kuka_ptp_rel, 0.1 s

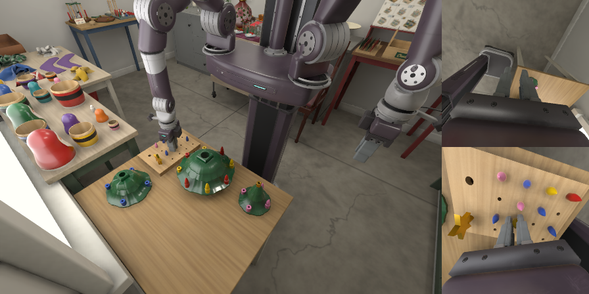R joints 1 44 56 80 -23 0 -93, 358 -191 816, 1 0 -100, -90 -43 -1, 12. L joints 64 11 23 130 0 16 -148, 171 416 1051, 0 -1 -100, 99 11 0, 22. Torso joints 834. Base. Camera 695 363 1429, -55 -46 -70, -65 76 1

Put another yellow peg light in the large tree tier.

R: PTP_REL {A1 -0.03, A2 -0.92, A3 -0.34, A4 1.22, A5 -0.04, A6 0.03, A7 0.07}
R: GRIP(8.8)
